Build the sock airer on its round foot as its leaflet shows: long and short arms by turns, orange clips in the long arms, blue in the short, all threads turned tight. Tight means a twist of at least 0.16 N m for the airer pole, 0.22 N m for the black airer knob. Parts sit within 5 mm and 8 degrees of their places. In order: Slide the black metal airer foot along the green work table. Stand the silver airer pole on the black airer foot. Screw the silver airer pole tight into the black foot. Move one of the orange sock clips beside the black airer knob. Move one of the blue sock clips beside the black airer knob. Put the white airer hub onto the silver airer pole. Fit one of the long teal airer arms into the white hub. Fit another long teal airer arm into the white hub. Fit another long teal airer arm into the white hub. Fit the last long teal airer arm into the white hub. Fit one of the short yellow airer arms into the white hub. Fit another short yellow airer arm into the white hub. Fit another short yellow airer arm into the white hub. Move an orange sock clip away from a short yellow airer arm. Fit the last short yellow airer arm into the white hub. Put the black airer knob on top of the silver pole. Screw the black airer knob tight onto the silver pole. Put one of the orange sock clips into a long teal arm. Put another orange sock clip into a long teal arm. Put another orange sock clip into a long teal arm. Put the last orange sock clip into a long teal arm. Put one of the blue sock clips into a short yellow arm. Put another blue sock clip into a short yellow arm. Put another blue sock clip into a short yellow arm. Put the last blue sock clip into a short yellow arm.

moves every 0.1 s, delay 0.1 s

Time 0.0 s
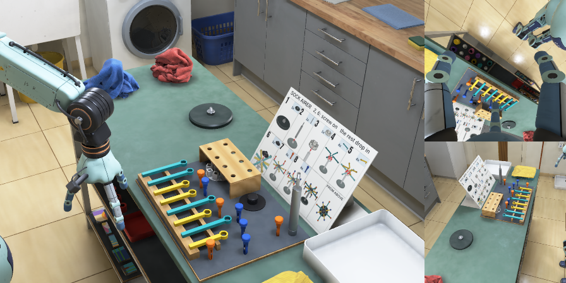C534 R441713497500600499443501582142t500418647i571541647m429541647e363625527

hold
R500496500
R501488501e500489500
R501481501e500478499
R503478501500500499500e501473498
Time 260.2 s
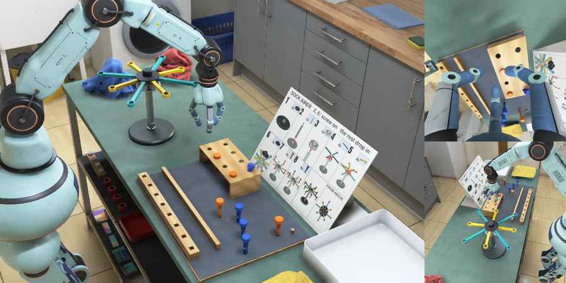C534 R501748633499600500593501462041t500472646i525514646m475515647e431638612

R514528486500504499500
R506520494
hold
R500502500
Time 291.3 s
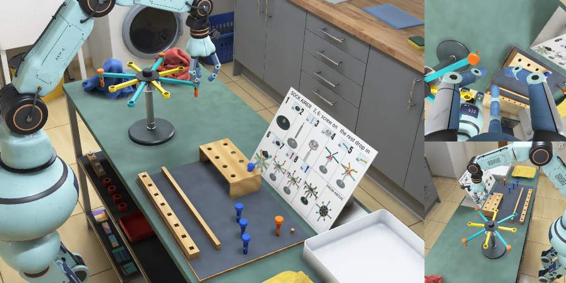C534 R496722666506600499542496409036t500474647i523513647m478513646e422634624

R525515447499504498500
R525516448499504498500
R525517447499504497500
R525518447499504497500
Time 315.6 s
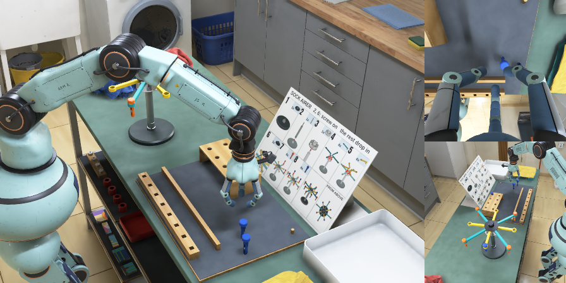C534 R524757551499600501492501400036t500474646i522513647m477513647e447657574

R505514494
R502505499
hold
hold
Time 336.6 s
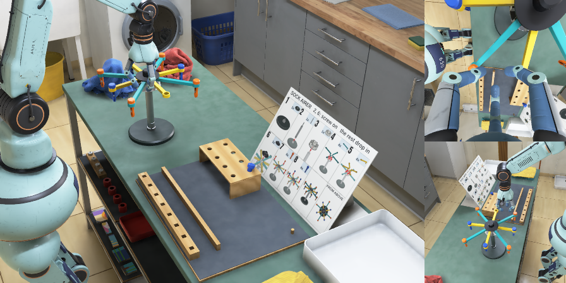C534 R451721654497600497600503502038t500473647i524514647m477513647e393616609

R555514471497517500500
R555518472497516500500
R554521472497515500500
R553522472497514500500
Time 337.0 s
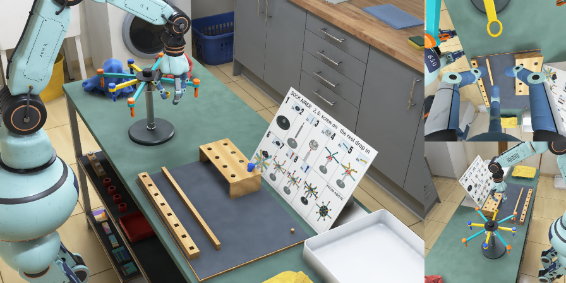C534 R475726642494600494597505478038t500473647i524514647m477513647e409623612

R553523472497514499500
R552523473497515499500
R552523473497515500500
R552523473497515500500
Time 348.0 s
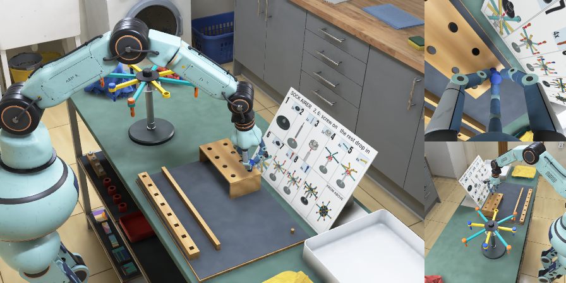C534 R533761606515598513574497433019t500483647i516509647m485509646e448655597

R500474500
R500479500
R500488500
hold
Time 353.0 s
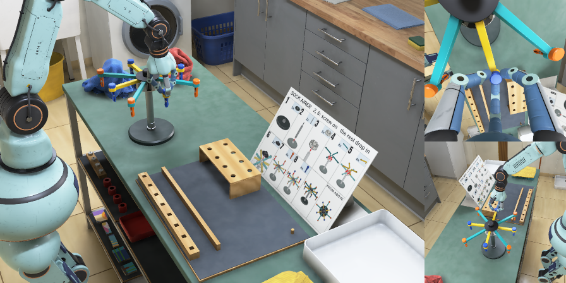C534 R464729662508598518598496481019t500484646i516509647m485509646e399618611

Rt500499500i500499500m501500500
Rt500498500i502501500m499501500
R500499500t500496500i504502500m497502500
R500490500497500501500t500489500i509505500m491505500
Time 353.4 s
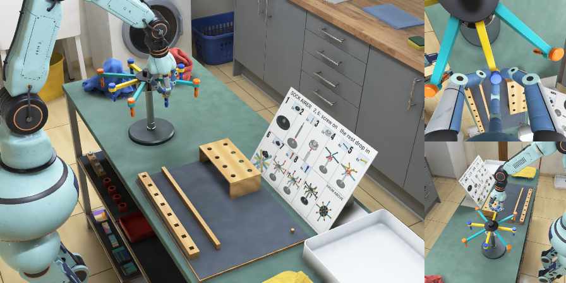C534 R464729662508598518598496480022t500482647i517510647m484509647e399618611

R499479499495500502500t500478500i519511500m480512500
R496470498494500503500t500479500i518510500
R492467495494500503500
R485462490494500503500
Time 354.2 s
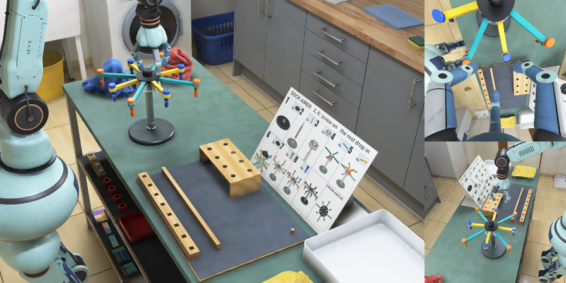C534 R456705656502600503598499481070t500457647i537521647m463522647e388614605

hold
hold
hold
hold
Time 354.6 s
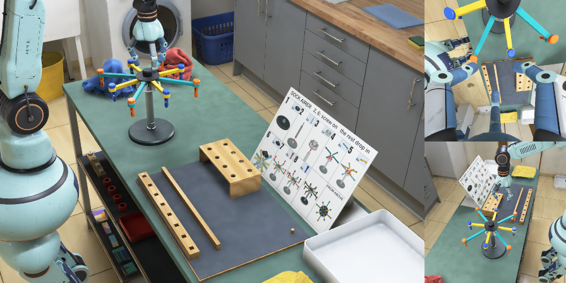C534 R454701654500600500598500481070t500457647i537521647m463522647e387614604

hold
hold
hold
hold
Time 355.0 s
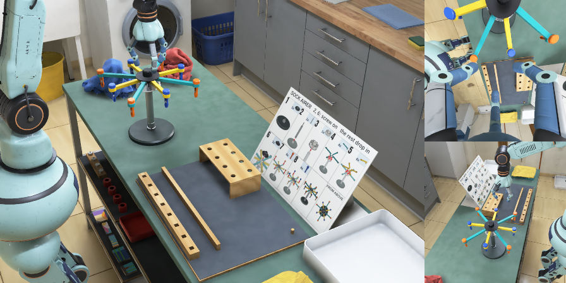C534 R454701654500600500598500481070t500457647i537521647m463522647e387614604

hold
hold
hold
hold
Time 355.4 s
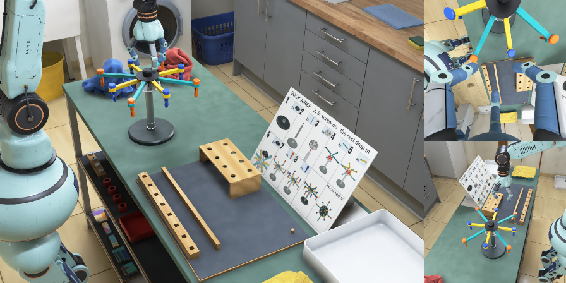C534 R454701654500600500598500481070t500457647i537521647m463522647e387614604

done
